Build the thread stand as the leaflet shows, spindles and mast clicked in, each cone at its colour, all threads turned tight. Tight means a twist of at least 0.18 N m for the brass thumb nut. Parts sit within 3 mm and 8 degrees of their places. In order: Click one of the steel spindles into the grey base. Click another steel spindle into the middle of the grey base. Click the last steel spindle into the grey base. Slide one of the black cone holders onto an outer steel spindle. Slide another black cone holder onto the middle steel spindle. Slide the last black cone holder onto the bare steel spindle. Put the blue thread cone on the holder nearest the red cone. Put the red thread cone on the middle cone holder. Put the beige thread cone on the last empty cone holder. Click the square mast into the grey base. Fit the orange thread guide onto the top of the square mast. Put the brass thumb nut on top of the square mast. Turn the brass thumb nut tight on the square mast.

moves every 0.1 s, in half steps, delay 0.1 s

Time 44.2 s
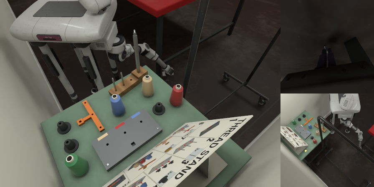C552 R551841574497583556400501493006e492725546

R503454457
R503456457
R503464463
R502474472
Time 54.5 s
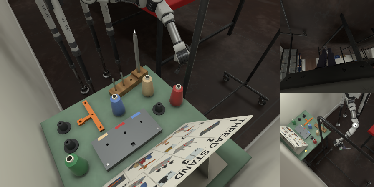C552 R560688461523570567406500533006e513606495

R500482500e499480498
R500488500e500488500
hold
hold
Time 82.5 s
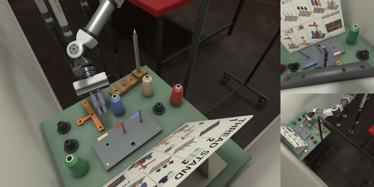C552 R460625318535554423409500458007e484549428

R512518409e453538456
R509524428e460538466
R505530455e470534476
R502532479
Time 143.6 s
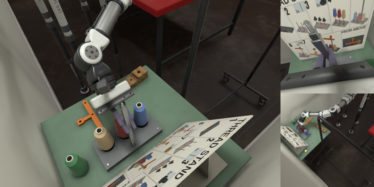C552 R485615302544566440419500441011e480558424

R500532500
R500536500
R501534502
R500536500
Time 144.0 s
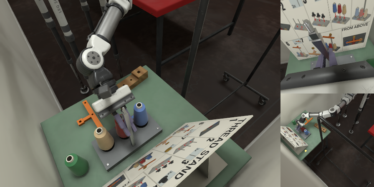C552 R485618302545565439419500441011e480560423

hold
hold
R499516498
R499500498
R499496498
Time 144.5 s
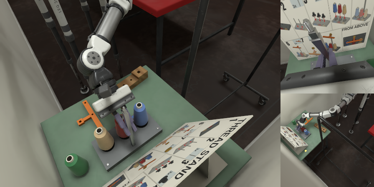C552 R485618302545565439419500441011e480560424

hold
hold
R499496498503500501522
hold
hold
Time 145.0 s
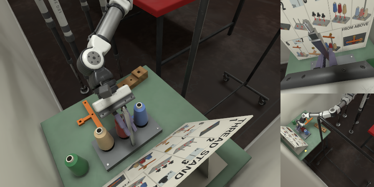C552 R485618303545566439419500441011e480560424

hold
hold
hold
hold
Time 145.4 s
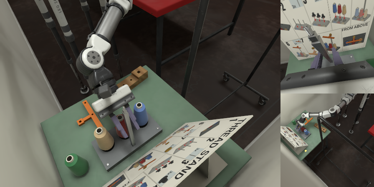C552 R485617302544566440419500441033e480560423

hold
R493496511e506486505
R479490527
R469484541500502500516
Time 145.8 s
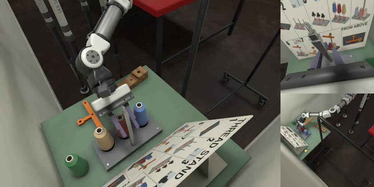C552 R483616305544566440419500441033e481557425

R463484543498508501500
R463486535498516501500
R463488524496526501500
R463490516496532501500
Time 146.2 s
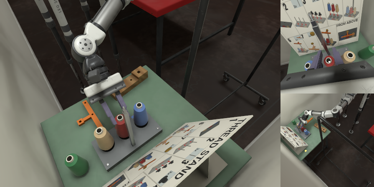C552 R476613312537565434413499450044e488554431

R462490514494536502500
R460488514494538502500e530488537
R461488516494540502500e528486535
R459490517494540500500
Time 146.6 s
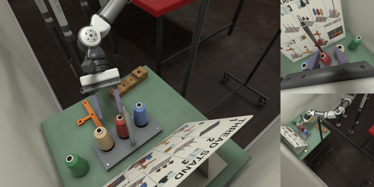C552 R468611315518563424403497475049e495552439

R459496517494538502500
R459502517494538502500
R459508517496538501500
R457516517496538501500
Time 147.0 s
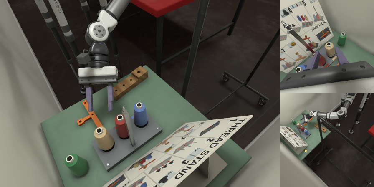C552 R458611319493560420400496505049e498550444

R458522519494540502500
R458528519494540502500
R458534521494538502500
R458538521494538502500
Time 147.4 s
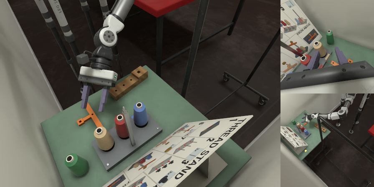C552 R451617323473556422405496529049e498547445

R458544521494538502500
R462546520494538502500
R461552523494538502500e465490461
R460556525496538501500e482526470
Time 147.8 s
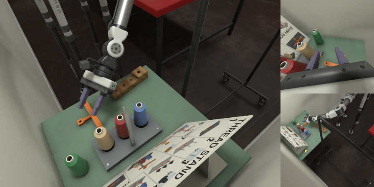C552 R443626327452553429416497554049e490540437

R458560526496538501500e494548479
R462560524496538501500e494556479
R465556521494536502500e492556481
R470546520496530499500e493550483
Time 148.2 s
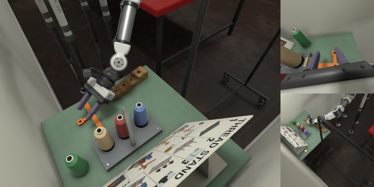C552 R434639332433549444435499576049e489551432

R478534515497520499500
R488520510498512501500
hold
R498502501
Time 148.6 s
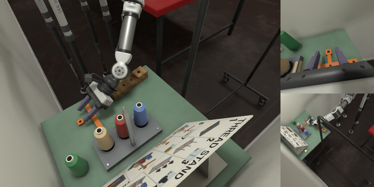C552 R432643334429549449442500581049e488556431

hold
hold
hold
R494512494e500518500
R486526488e498536494
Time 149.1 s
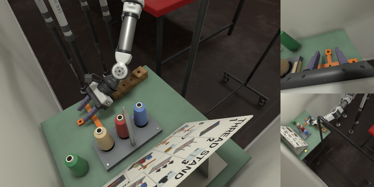C552 R432643334429549449441500581049e488557431

R481534485
R479532486
R484528488
R489520491
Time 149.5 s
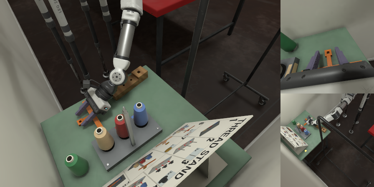C552 R428649331429549449441499581049e485565428

R492512496
hold
hold
R500502500500500500460
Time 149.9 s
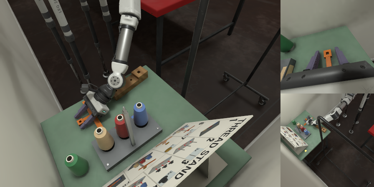C552 R427651330429549449441500581049e485566428

R500502500500500500460
R500502500500500500460
R500502500502500499460
hold
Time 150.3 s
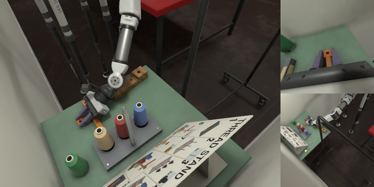C552 R427651330429549449441500581023e485566428

hold
R500498500500500500500
R500478500
R500452500
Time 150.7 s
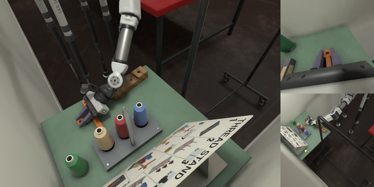C552 R427649330429549449441499581023e485565428

R504430499500498500500
R507424496500494500500
R519434488500484500500
R530448482500476500500e518460524
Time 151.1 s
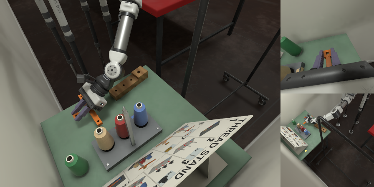C552 R429636329432549445437500578023e488554431

R539452477500468500500e520470525
R546452473500464500500e524478530
R548450473500462500500e524484530
R549452475500462500500
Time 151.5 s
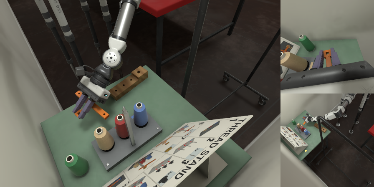C552 R439625323450549429418499557023e493549437

R549450475500462500500
R549450475500462500500
R549450475500462500500
R547452477500462500500
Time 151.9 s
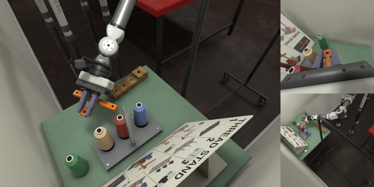C552 R447616319468550419407499536023e496548442

R549452476498462501500e513516515
R549452476498462501500e509516510
R550450478500462500500e499502498
R550448478500462500500
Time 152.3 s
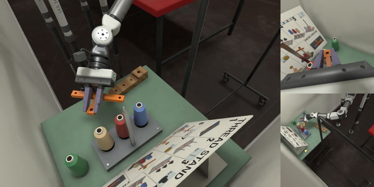C552 R459604314494550413400499507023e498549443

R550450478499462498500
R550450478499460498500
R548450479500460500500
R549450481500462500500
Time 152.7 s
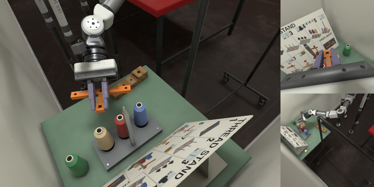C552 R468595310515549414402499482023e495546440

R549452481500462500500
R549450481500462500500
R547450481500462500500
R546456486499464498500
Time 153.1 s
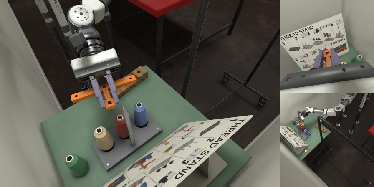C552 R479584306540550423411499454023e489542435

R538470488499470498500
R529486491500478500500
R517506495500486500500
R510520497
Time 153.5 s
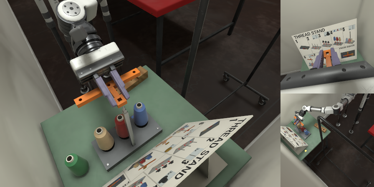C552 R484582304550549429419500442023e484541430

R504518499500498500500
R500508500
hold
hold
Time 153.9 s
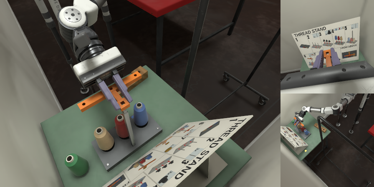C552 R484584304551549429419500441023e484543430

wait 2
R502508499
R502514499
R500518500
R500518500
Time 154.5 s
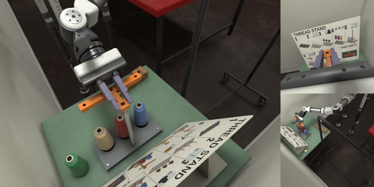C552 R484586304551549429419499441023e484544429

R500516500e496500495
R500516500e497498497
R500516500e499506496
R500522500
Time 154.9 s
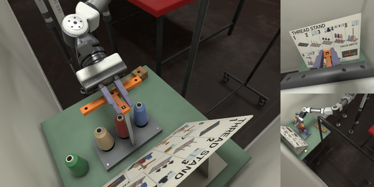C552 R484589304551549429419500441023e484545429

R500514500
hold
hold
R500506500502500499515
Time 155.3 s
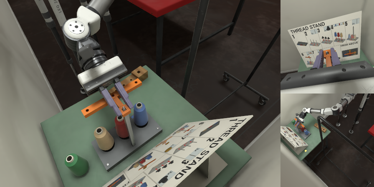C552 R484591304551549429419500441023e484546429

hold
hold
hold
hold
R500498500
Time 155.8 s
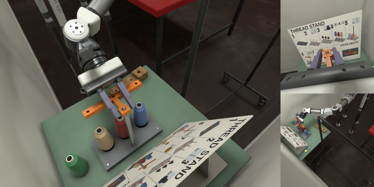C552 R484592304551549430419500441038e484546429

R499496503
R493484513
R488472523
R499464530500500500497
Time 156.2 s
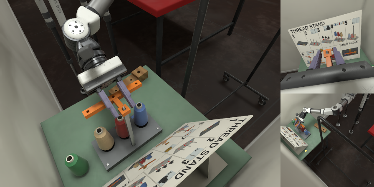C552 R483589306551549430419500441038e485544430

R518466532500500500497
R552472534500500500497
R578478535e539482551
R593492536500502500500e539486553
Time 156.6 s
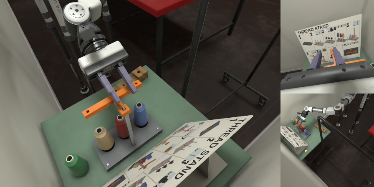C552 R490583312551549430419500441035e492540438

R595508536
R592530534500502500500
R588548534500502500500
R583562531500502500500
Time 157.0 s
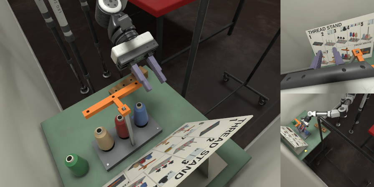C552 R509587319550549429418500443035e500542449

R578568528500502500500
R571574528
R569576527500502500500
R562574525
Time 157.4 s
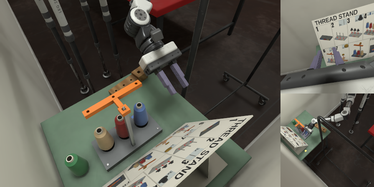C552 R525601325549549428418500443035e505551455

R553566521e511540515
R538550515e506528506
R526534509e503520503
R514516504e502512506
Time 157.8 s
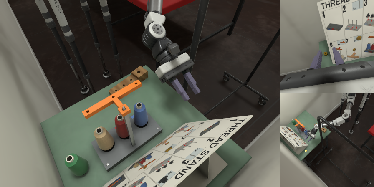C552 R535613329549549428417500444035e507557457

Re501506502
hold
hold
hold
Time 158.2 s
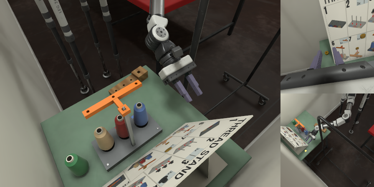C552 R536614329549549428417500444035e507558457

hold
R500502500
R498502501
hold
hold
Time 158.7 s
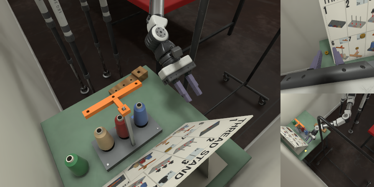C552 R536615329549549428417500444035e507558457

hold
R503500503
R507500508 B501499498
R514500517 B503498496
R518500526500498500500 B504497493
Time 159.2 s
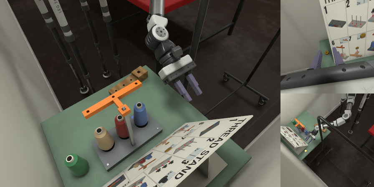C552 R536614330549549428417500444035e507558458

R525502534500496500500 B506496491
R529500541500494500500 B507495488
R536500550500494500500 B508495486
R541500557500494500500 B508494485
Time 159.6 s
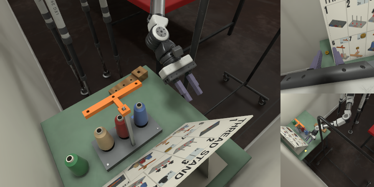C552 R536615330549549428417500444035e508558458

R547500563500492500500 B510493483
R550500568500492500500 B511492481
R552502574500492500500 B512491479
R558500580500492500500 B512491478
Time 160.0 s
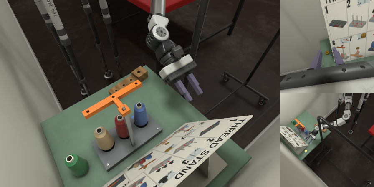C552 R537615330549549428417500444035e509557458

R560498584500490500500e514486567 B513491478
R560500586500490500500 B513490477
R563502587500490500500 B514490476
R563502589500490500500 B514490475
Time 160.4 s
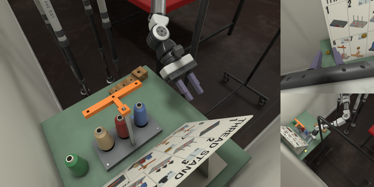C552 R537615330549549428417500444035e508555457

R564500591500490500500 B514490475
R564500591500490500500 B514489475
R563500587500490500500 B514490476
R560500584500490500500 B514490477
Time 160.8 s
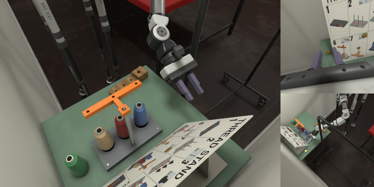C552 R537615330549549428417500444035e506554457

R560500584500490500500 B513491477
R556500581500492500500 B512491478
R553500576502492499500 B511491479
R549500571502492499500 B511492481
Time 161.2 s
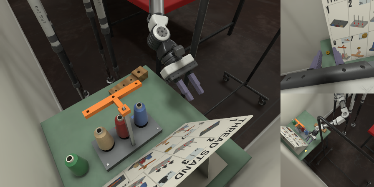C552 R538615331549549428417500444035e502552456

R544500562500492500500 B510493483
R541500557500494500500 B509494485
R536500550500496500500 B508494486
R529498541500496500500 B507495488
